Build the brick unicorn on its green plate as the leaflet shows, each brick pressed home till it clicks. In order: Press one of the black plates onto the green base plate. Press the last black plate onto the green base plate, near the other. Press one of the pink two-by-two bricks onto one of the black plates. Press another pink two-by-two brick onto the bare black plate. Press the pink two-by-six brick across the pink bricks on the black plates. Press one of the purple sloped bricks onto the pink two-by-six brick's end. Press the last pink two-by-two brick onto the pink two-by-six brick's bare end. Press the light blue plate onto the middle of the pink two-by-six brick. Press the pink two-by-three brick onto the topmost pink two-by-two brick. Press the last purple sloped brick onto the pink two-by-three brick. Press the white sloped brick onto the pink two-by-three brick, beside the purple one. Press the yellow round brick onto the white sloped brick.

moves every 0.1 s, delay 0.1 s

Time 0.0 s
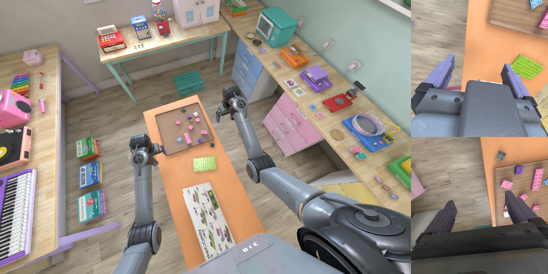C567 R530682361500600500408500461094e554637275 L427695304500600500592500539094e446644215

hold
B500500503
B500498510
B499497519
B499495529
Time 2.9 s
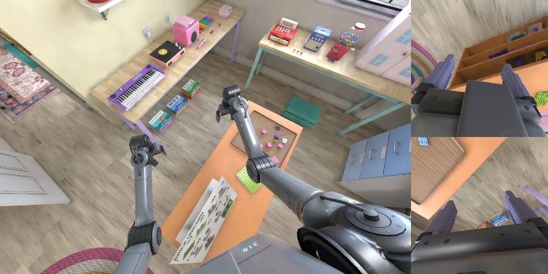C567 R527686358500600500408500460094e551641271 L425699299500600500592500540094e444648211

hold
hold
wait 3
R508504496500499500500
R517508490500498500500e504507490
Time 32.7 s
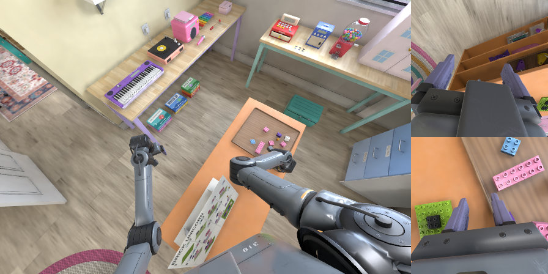C566 R598727315467587536575500567045e545635274 L435697306500600500592500539094e454646218

R515499516498479497500
R513499512498472495500
R512499511497466494500
R512500510497464493500
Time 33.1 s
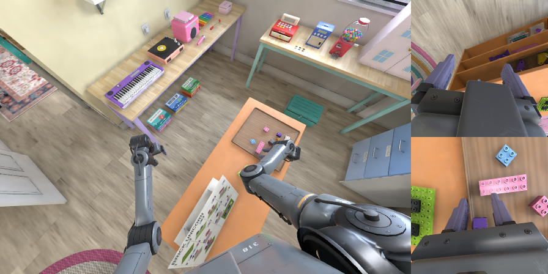C566 R604727321462591517541500591045e560644266 L435697306500600500592500539094e454646218

R514499511499463493500
R514499512500463493500
R515499512501463492500
R515499513502463493500
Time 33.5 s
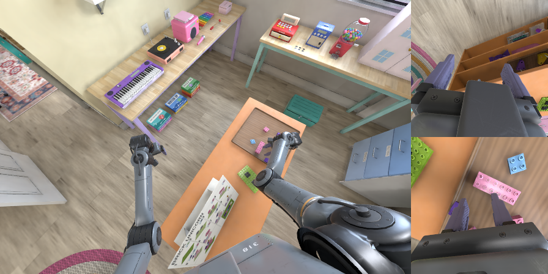C566 R610727325470595495485500599045e574647264 L435697306500600500592500539094e454646218

R515499513503464493500
R515499514504464493500
R515499514504463494500
R515499514505463495500
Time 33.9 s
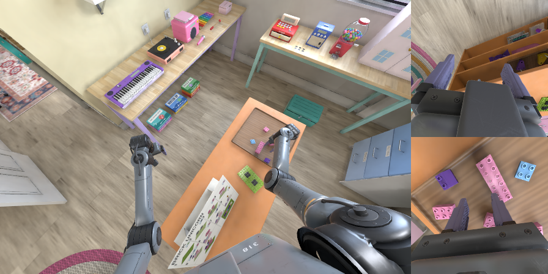C566 R617727331485598487434500575045e582646265 L435697306500600500592500539094e454646218

R514499514507464495500
R512500512508464496500
R510501511508464497500
R510500512507467498500
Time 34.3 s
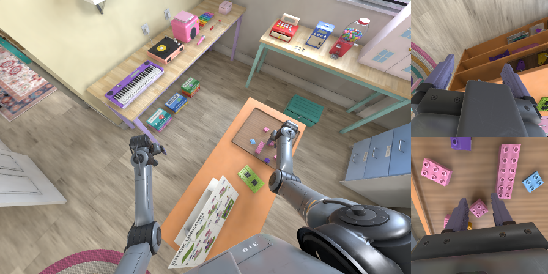C566 R622727337497600493404499528045e586646263 L435697306500600500592500539094e454646218

R509500511506471499500
R508500509505478500500
R506501507503486500500
R504501506502493500500
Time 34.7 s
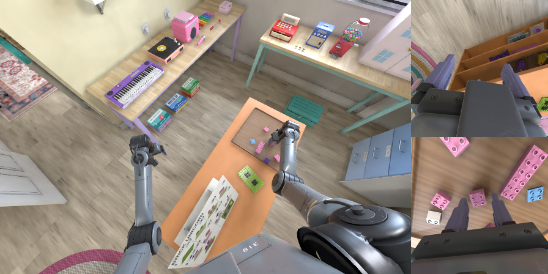C566 R626727341500600499400500493045e589646263 L435697306500600500592500539094e454646218

hold
hold
hold
R500507500
R500514500
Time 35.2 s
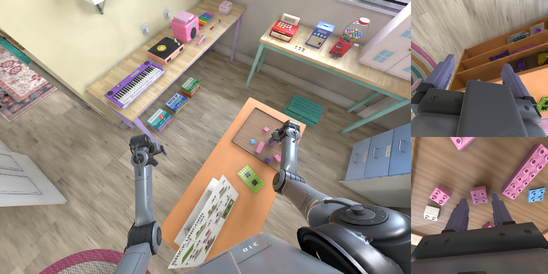C566 R626727342500600500400500491045e589645264 L435697306500600500592500539094e454646218

R500516500
R500515501
R500512501
R500507500
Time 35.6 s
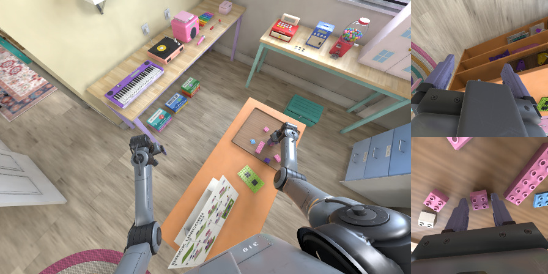C566 R626734342500600500400500491045e591644267 L435697306500600500592500539094e454646218

hold
R500501500
hold
R500500500
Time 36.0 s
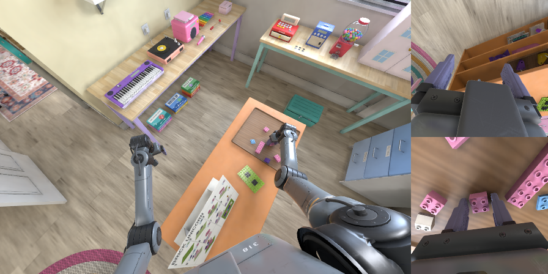C566 R626735342500600500400500491045e591644267 L435697306500600500592500539094e454646218

R500500499500500500460
R500500499500500500460
R500500500500500500460
R500500500500500500460
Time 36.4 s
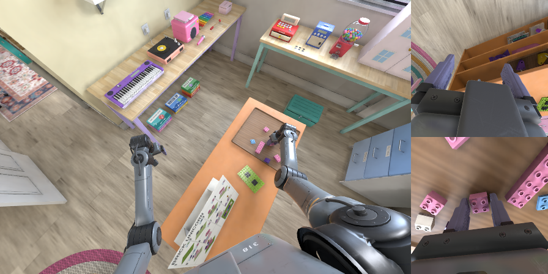C566 R626735342500600500400500491031e591644267 L435697306500600500592500539094e454646218

hold
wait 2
Re507500498
R500500501e512499497
Re512498498
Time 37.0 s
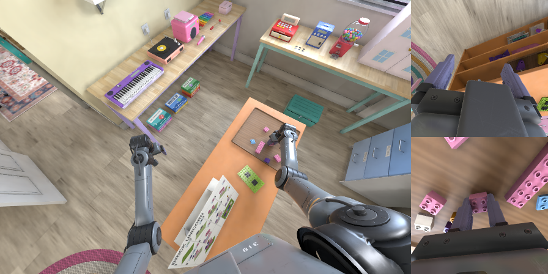C566 R626735342500600500400500491031e593644266 L435697306500600500592500539094e454646218

Re512497499
Re512497499
R499493498500499500500
R497485495500498500500
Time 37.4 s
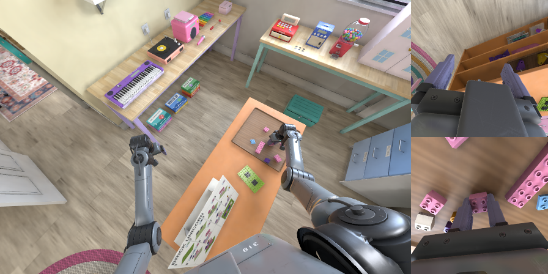C566 R626735342500600500400500491031e597643265 L435697306500600500592500539094e454646218

R490483484500496500500
R483484471500494500500
R477489460500491500500
R474493455499489500500
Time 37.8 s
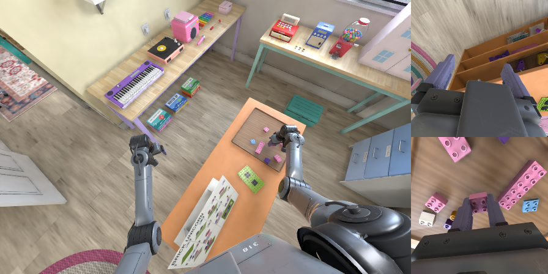C566 R621727333500600501401500483031e590650249 L435696306500600500592500539094e454646218

R473497454499489501500
R473500454500489501500
R473502453500488500500
R473502453499488500500
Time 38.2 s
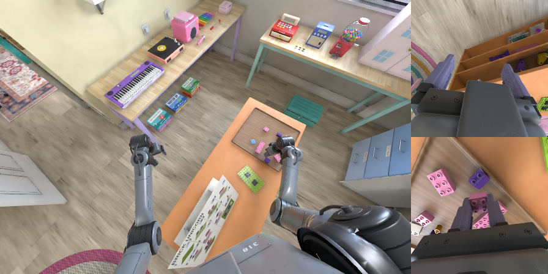C566 R609726313500600501406500467031e581652228 L435696306500600500592500539094e454646218

R473501455499488500500
R473501455500489500500
R473502454500489501500
R474504455500488501500e507485456
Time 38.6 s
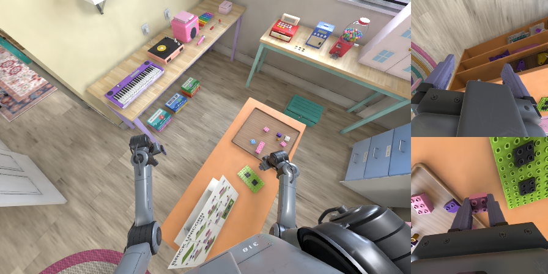C566 R597727292501600500413501450031e577649207 L435696306500600500592500539094e454646218

R476505461500489500500
R481507466500491500500
R486509477500495501500
R492510488500497501500
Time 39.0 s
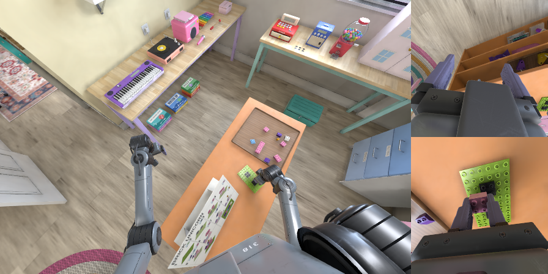C566 R587729275500600500422500438031e586642193 L435697306500600500592500539094e454646218

R497506496
hold
hold
hold
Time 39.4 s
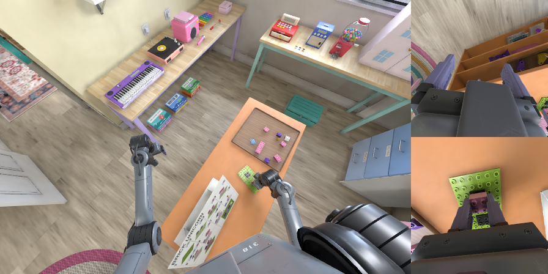C566 R586731273500600500423500436031e587641192 L435697306500600500592500539094e454646218

R501501501
R502502501
hold
R501502500
